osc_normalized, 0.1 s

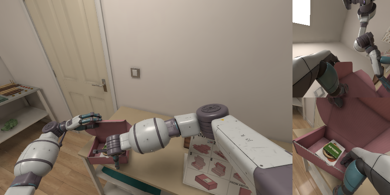R 599 99 831, -16 3 -99, 98 -10 -16, 84, tips 21 6 154, 30 111 155, 6 110 154. L 733 221 1027, 29 -89 -35, 25 43 -87, 60, tips 24 -21 153, 29 -103 155, 6 -99 155. Base. Camera 147 -13 1543, 85 -11 -52, -13 -99 0

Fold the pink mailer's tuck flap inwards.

[0.000, 0.000, 0.000, 0.000, 0.000, 0.000, -0.49, 0.000, 0.000, 0.000, -0.003, -0.006, 0.000, -0.005, -0.007, -0.001, 0.012, 0.002, -0.074, 0.008, 0.039, -0.001, -0.04, -0.009, 0.008, 0.002, 0.003, 0.007, 0.000, 0.000, 0.000, 0.000, 0.000, 0.000, 0.000]
